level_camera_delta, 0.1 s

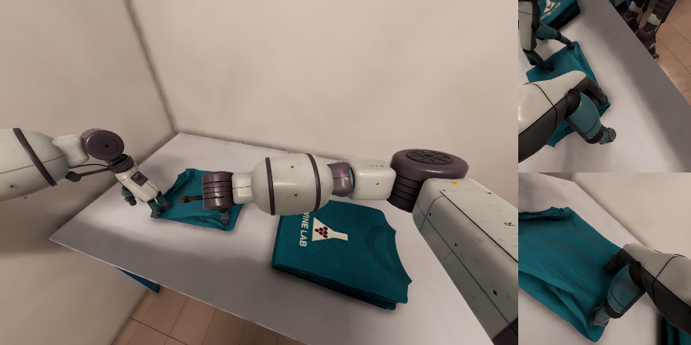R -112 535 392, 0 100 1, 2 -1 100, 111, tips 24 -8 152, 30 119 156, 6 129 154. L -412 514 372, -37 93 7, -91 -38 19, 66, tips 21 -15 153, 30 -101 155, 6 -101 154. Base. Head 9 43. Camera 561, 0 68 73, 100 0 0

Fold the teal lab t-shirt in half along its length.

R500504500501500500499t500500500i500500500m500500500 L483499504500501500499t500500500i500500500m500501501 B500500500 E500500
